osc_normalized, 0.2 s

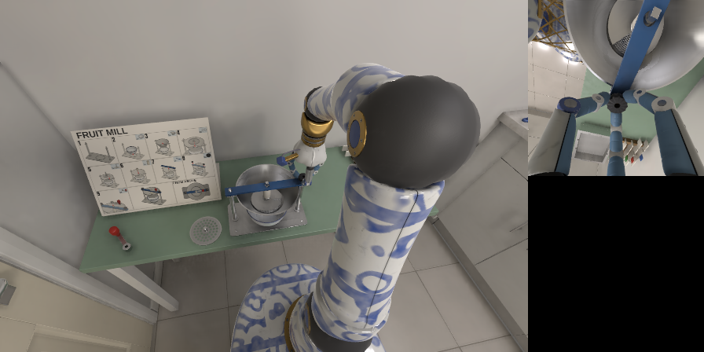R 433 -66 1008, 1 1 -100, 98 -21 1, 23, tips 0 -18 146, 18 9 146, -17 10 145. Base. Head -11 50. Camera 15 137 1548, 63 -12 -77, -19 -98 0

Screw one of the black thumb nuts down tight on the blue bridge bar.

[-0.001, 0.003, 0.002, 0.002, 0.012, -0.638, 0.89, 0.000, 0.000, 0.000, 0.000, 0.000, 0.000, 0.000, 0.000, 0.000, 0.000, 0.000, 0.000, 0.000, 0.000]
